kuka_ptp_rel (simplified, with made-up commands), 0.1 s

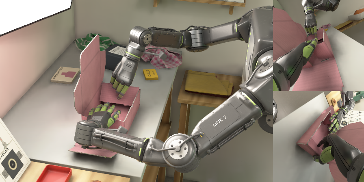R joints 55 31 -54 95 64 -76 -46, 528 -102 60, 34 -20 -92, 5 98 -20, 22, tips 15 21 124, 16 71 125, 7 44 73, -10 40 64, -21 39 58. L joints 48 26 -44 58 111 -74 -76, 527 94 6, -10 -47 -88, -12 88 -46, 28, tips 52 -104 75, 26 -141 100, 4 -153 102, -18 -145 97, -39 -123 85. Torso joints 382. Base. Camera 232 1291 856, 15 -86 -48, -98 -19 3

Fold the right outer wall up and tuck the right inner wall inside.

R: PTP_REL {A1 0.52, A2 -0.36, A3 -0.68, A4 -0.22, A5 -0.64, A6 -1.02, A7 0.17}
R: GRIP(13.1)
R: SET_thumb({thumb_x -0.1, thumb_y 2.1, thumb_z -0.4})
R: SET_index({index_x -0.3, index_y -2.1, index_z -0.4})
L: PTP_REL {A1 -0.02, A2 0.03, A3 0.00, A4 0.07, A5 -0.01, A6 0.02, A7 0.03}
L: GRIP(28.3)
L: SET_little({little_x -1.0, little_y 0.0, little_z -0.5})
